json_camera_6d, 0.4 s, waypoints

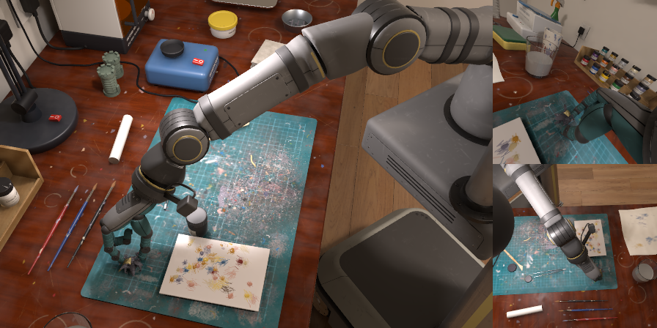R -179 142 767, 5 84 54, -98 15 -14, 9, tips 13 23 104, 13 54 105, 6 36 59. Camera 699, 0 -64 -77
{"arm": {"position": [-0.179, 0.142, 0.767], "rotation": [0.198, 0.519, -0.831, -0.979, 0.148, -0.141], "gripper": 0.009, "thumb": [0.013, 0.023, 0.104], "index": [0.013, 0.054, 0.105], "middle": [0.006, 0.036, 0.059]}}

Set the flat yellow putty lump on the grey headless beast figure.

{"arm": {"position": [-0.180, 0.143, 0.766], "rotation": [0.322, 0.492, -0.809, -0.942, 0.248, -0.225], "gripper": 0.006, "thumb": [0.013, 0.026, 0.104], "index": [0.013, 0.052, 0.104], "middle": [0.005, 0.036, 0.060]}}
